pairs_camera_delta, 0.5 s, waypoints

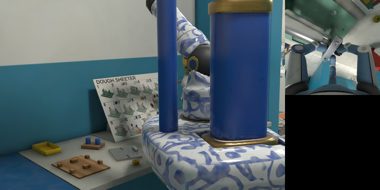R 226 53 1479, 5 98 17, 74 -15 66, 26, tips 0 -24 133, 16 10 132, -16 10 132. Base. Camera 407, -3 -99 -15

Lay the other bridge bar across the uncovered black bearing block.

grip=+5 thumb thumb_x=+0 thumb_y=+1 thumb_z=+0 index index_x=+3 index_y=+1 index_z=+1 middle middle_x=-4 middle_y=+2 middle_z=+1 | base forward=+0 left=+0 turn_left=+0.0
